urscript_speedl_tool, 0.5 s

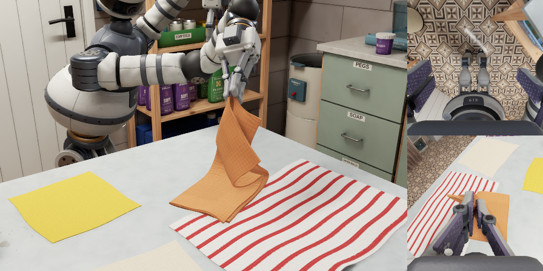R 53 258 852, -14 56 -82, -91 24 33, 4. L 26 255 1390, 0 100 0, -16 0 -99, 120. Camera 451, 0 38 93, 100 1 0

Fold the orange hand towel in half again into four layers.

speedl(in_tool([0.007, 0.018, 0.007, 0.42, -0.25, -0.35]), a=5) # right
rq_move(255) # right
speedl(in_tool([0.000, 0.000, 0.000, 0.00, 0.00, 0.00]), a=5) # left
rq_move(0) # left
